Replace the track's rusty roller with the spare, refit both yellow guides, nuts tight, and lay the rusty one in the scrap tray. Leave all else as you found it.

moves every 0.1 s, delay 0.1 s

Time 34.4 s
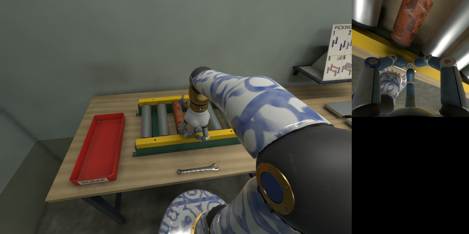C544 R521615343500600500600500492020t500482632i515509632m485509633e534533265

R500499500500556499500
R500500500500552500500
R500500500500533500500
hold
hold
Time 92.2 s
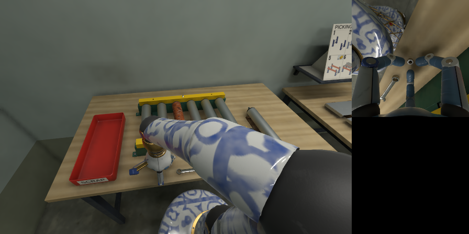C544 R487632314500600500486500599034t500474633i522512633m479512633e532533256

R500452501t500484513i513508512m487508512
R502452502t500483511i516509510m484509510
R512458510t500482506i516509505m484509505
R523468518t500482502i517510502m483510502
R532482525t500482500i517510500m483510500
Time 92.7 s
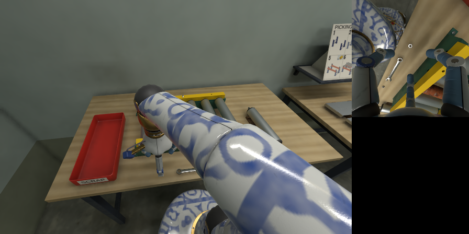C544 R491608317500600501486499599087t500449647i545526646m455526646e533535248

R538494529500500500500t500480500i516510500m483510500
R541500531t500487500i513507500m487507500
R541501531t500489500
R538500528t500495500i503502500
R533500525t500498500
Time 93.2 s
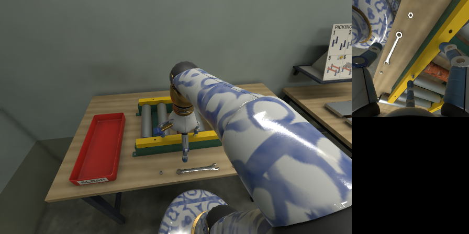C544 R509605331499600500486500599133t500426647i565537647m435537647e533534254

R526501520
R518501514
R510500507
hold
hold
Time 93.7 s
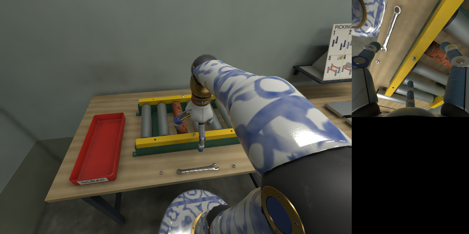C544 R521605340500600500486500599135t500424647i565538647m434538647e534533260

hold
Rt500510502i501500500m499501500
Rt500520504
Rt500520504
Rt500520502
Rt500520501
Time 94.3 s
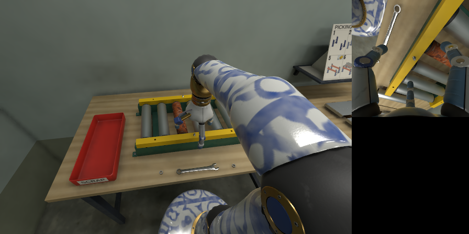C544 R522605340500600500486500599124t500443651i566538647m433538646e534533260

Rt500520500
Rt500516499
Rt500510498
Rt500506498
Rt500504498
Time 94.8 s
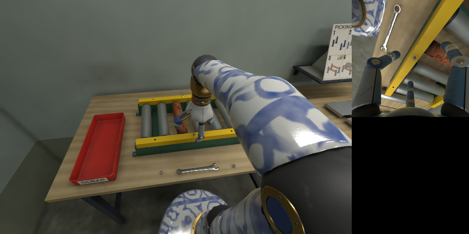C544 R522605340500600500486500599108t500468650i566538647m433538646e534533260

Rt500504497
Rt500504498
R500501500
R500510500
R500519500
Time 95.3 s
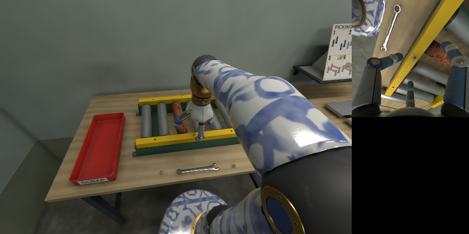C544 R522606340500600500486500599104t500474647i566538647m433538646e534533261

R500521500
R500519499
R500514497
R501509495
R501504496
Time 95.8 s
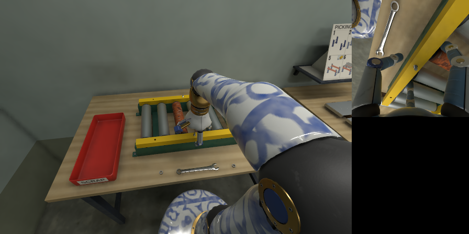C544 R522615340500600500486500599104t500474647i566538647m433539647e534533262

hold
Rm501498500
hold
Rt500508501m501497501
Rt500511498m501497501
Rt500512497i499499500m501496501
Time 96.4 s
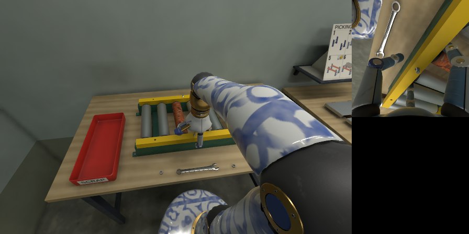C544 R522616339500600500486500599100t500480647i566538647m434538647e534533261

Rt500514495m501496501
Rt500512496i499498500
Rt500511497
Rt500511496i500499501m502497502
Rt500511495m502498501
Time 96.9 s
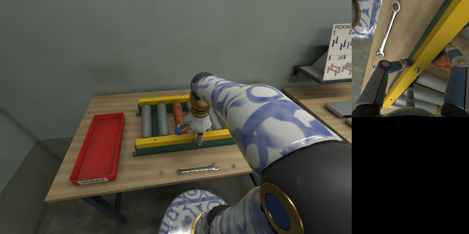C544 R522616339500600500486500599088t500497642i566538646m433538647e534533261

Rt500511495
Rt500510496i500498501m503497501
hold
Ri499494501m502494501
hold
R500498500
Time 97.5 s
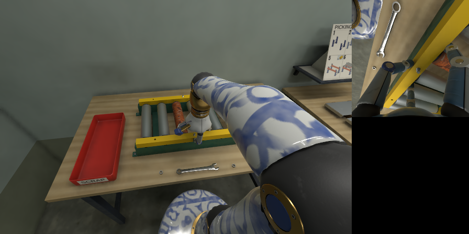C544 R522616339500600500486500599087t500500642i567540647m434540647e534533261

R500491500
R500483500
R500478500
R501476500
R507476497
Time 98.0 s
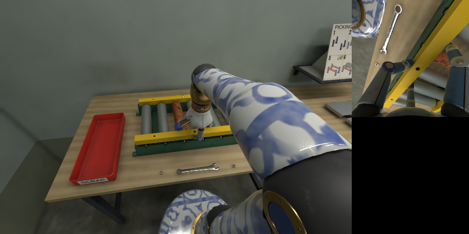C544 R522608338500600500486500599087t500500643i567539647m434540647e534533259

R515478493500501500500
R528487488500502500500
R540495484500502500500
R545499481499502500500
R544502481499502500500
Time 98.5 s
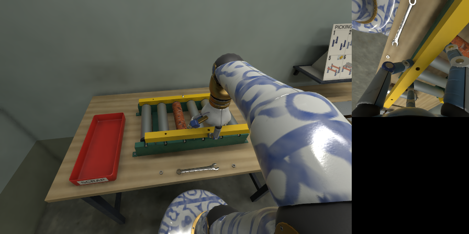C544 R538602332499600500489500599087t500500643i567539647m434540647e534534251

R536513484500502499500
R526526488500502499500
R514538493
R505544498
R500542500
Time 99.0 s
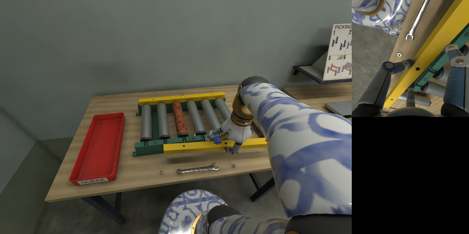C544 R550618326499600499491501600087t500500643i567539647m434540647e534534250

R499537500
R500528499
R500519499
R499513500
R499509500
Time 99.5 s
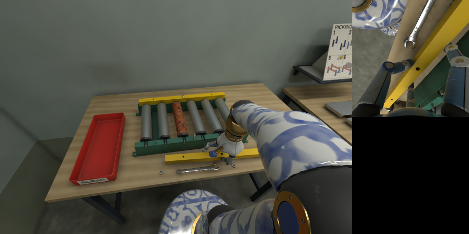C544 R550632326500600499491501600087t500500643i567539647m434540647e535533256

R500505500
hold
hold
Rt500493500i499498500m499497500
Rt500494499i499497499m499496500
Rt500494499i500496499m499494500
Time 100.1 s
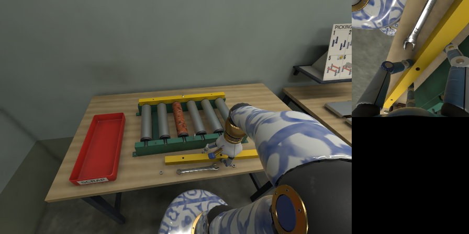C544 R550634326500600500491500600089t500495642i566538647m434538647e535533256

Rt500494499
Rt500490502i501498501m500498501
Rt500488504i500500502m500501501
Rt500486504i500502501m501505501
Rm501504500
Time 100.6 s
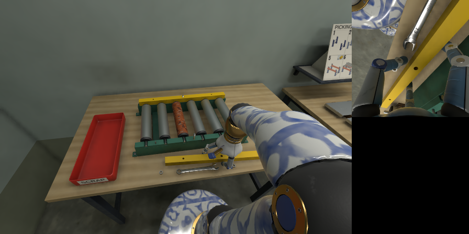C544 R550634326500600500491500600097t500483645i567536647m433536647e535533256

Rt500494501
R500500500t500497501m500500499
Rt500498501
hold
R500499500t500499500
R500494503
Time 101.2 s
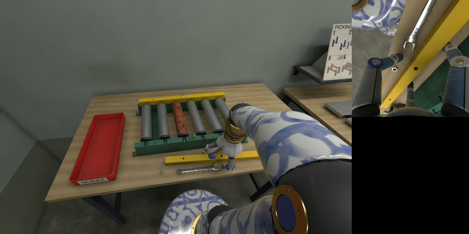C544 R550634326500600500491500600103t500474647i566538647m434539647e535533256

R500486505
R499475504
R500465502
R500457501
R499454503
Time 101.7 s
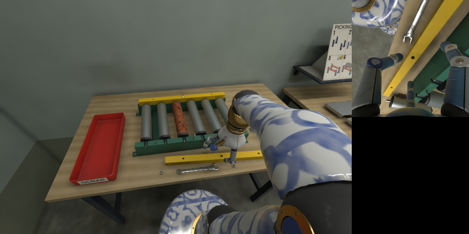C544 R550619328500600500491500600104t500474647i566538647m434539646e534534251

R494460514
R488470527
R482484538499499500500
R479495544500499500500
R478500546
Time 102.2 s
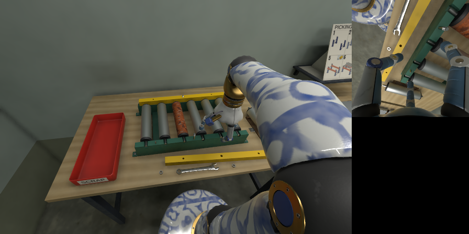C544 R544605340500600499491501600104t500474647i566538647m434539646e535533258

R478501546501499500500
R477501546
R477501547501499501500
R477501547
R478501547501499500500
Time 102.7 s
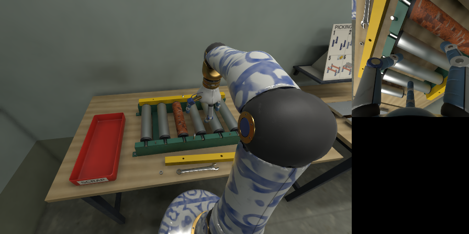C544 R531605368500600499489501599104t500474647i566538647m434539646e535535287

R478501546
R478501547501499500500
R477501547
R478501546501499501500
R479501542
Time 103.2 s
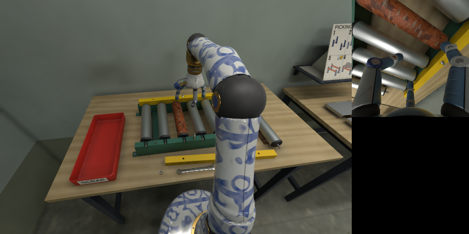C544 R520605390500600499487501599104t500474647i566538647m434539646e532543308

R482501538501499500500
R486501530
R490501521
R495501511
hold
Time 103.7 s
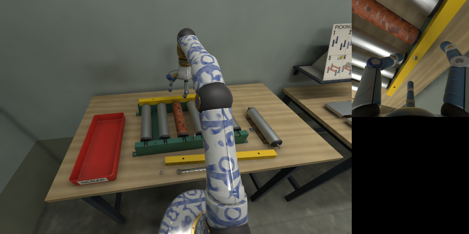C544 R512605406500600499486501599104t500474647i566538647m434539646e527559328

hold
R500499500
hold
R500501500
R500510500
R500519500
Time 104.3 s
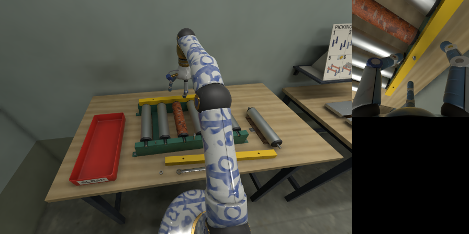C544 R512605406500600500486500599104t500474647i566538647m434539646e527559328

R500522500
R500520499
R500514497
R501508495
R501503495
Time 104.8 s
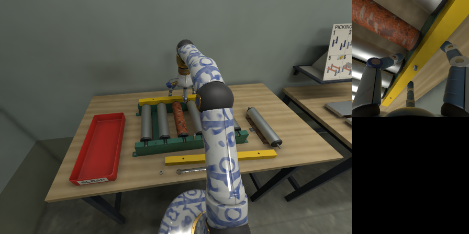C544 R512616405500600500486500599104t500474647i566538647m434539646e528557325

hold
Rm500498501
R500500500i500499499m500497501
Rt500508501m501496501
Rt500511499m501496501
Rt500512498m502496501
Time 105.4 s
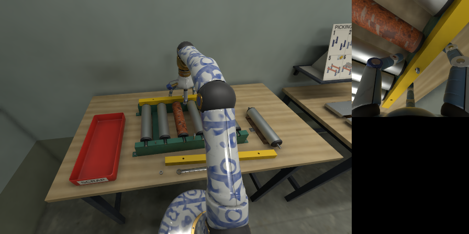C544 R512616404500600500486500599101t500477647i566538646m433538647e528556325

Rt500514495
Rt500513496i501499501
Rt500512495i500499501m502496500
Rt500511495i498498502
Rt500512495m502497500
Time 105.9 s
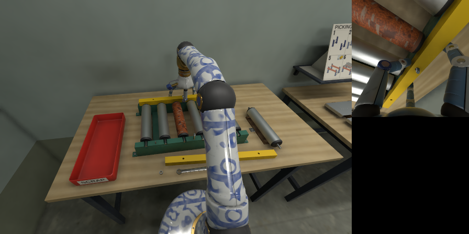C544 R513616405500600500486500599088t500496642i567538647m434538647e528556325

Rt500510496
Rm501497501
Rm501495502
Ri498495501m501494503
Ri498493501m501492503
R500498500
R500491500
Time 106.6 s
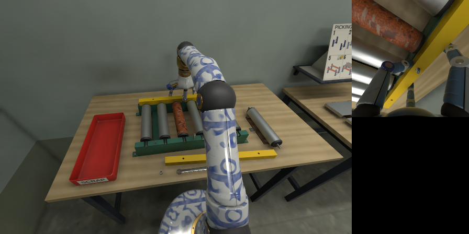C544 R512616404500600500486500599087t500499642i566539647m433539647e528556325

R500482500
R500476500
R501474498
R504476491
R509480481
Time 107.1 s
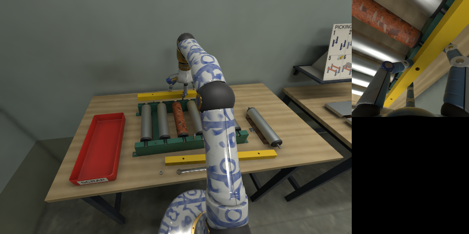C544 R513606404500600500486500599087t500499643i566539647m433538648e528555324

R516487468500501500500
R521494458
R523498453500501500500
R522499452
R522498453499501500500
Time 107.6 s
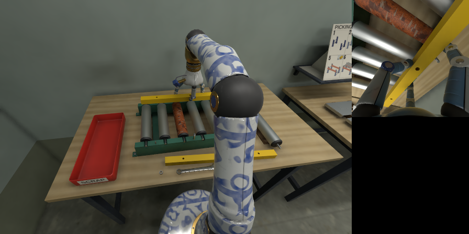C544 R522602384500600501488499599087t500499643i566539647m433538648e533539300

R523498453499501500500
R523498454500502500500
R522498453
R522498453499501500500
R523498454
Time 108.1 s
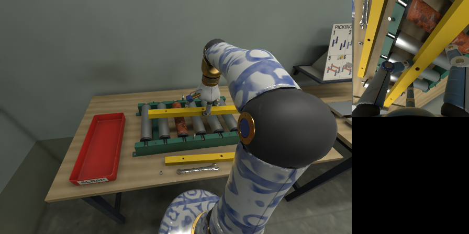C544 R535603358500600501490499599087t500499643i566539647m433538648e536533274

R523498454499501500500
R523498453
R523498453499501499500
R521501456499501499500e492506462
R515517469499501500500
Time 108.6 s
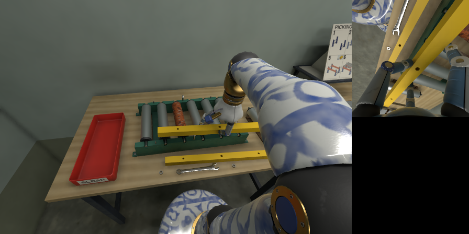C544 R547603333500600501491499600087t500499643i566539647m433538648e534534251

R509534483
R504541493
R501539497
R500530500
R500520500
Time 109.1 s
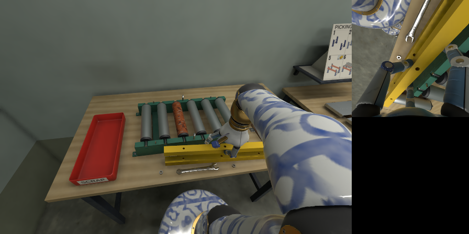C544 R550621326500600500492500600087t500499643i566539647m433538648e534534251

R500513500
R500509500
R500505500
hold
hold
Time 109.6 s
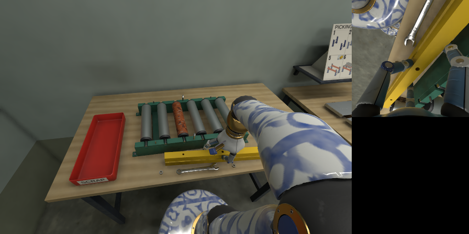C544 R550627326500600500492500600087t500499643i566539647m433538648e534534253

Rt500493499i501499499m497502497
Rt500494499m496503497
Rt500494499i502499499
R500500500t500493499i502499500m500501499
Rt500490502m503499501
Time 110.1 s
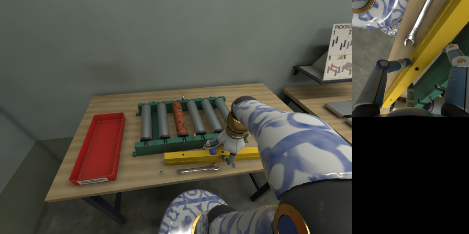C544 R550627326500600500492500600095t500491641i567538646m430541645e534534253

Rt500488503i501499501m503498501
Rt500486504i499500502
Rt500487503i498500502m502499501
Rt500487502i496500502m501499501
Ri497500500
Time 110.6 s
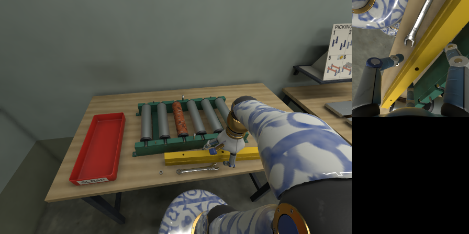C544 R550627326500600500492500600105t500473646i567538648m433539646e534534253

Ri500500499
hold
R500499500
R500494503
R500486506t500501500
R500475505
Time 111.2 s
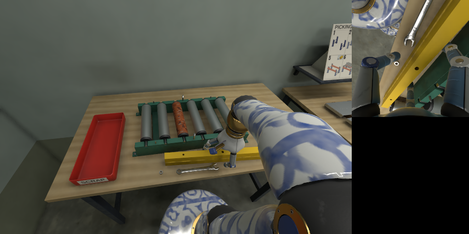C544 R550625327500600500492500600108t500467646i566538647m434538647e534534253

R499465503t500500499
R494458506500495500500t500499500
R488459513500487500500
R479474524500475500500
R470491534499466500500
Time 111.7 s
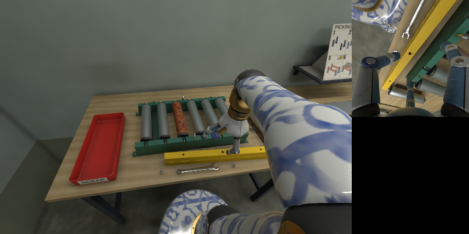C544 R548608331500600501483499599108t500467646i566538647m434538647e534534251

R465500539499462500500
R464501540500461501500
R464501539501460501500
R464502539501460501500
R464502539501461501500
